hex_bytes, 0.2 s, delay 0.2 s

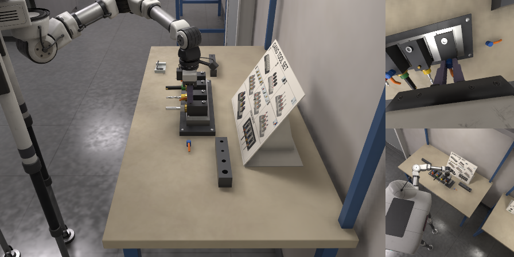R -12 637 1099, 1 100 0, 1 0 -100, 15. Base. Camera 1610, 0 57 82, 100 0 0

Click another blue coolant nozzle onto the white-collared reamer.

801801819800800800FFF800800800
